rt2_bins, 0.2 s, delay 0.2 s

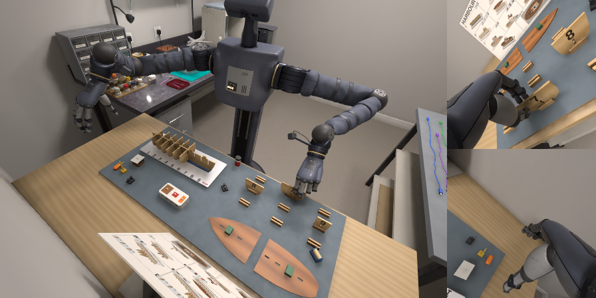R 618 -304 234, 0 0 -100, 100 0 0, 96, tips 15 -12 123, 21 106 124, 4 106 125, -13 107 122, -28 104 102. L 416 407 63, 14 16 -98, -98 14 -11, 13, tips 15 -33 124, 24 -61 126, 6 -61 125, -10 -40 66, -21 -39 59. Base. Camera 963 327 671, -67 -30 -67, -45 89 6

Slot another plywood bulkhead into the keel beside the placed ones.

0 128 128 128 128 128 128 0 128 128 128 128 128 128 128 128 128 128 128 128 128 128 128 128 128 128 128 128 128 246 128 127 128 128 129 128 128 129 128 128 128 128 128 128 128 128 128 128
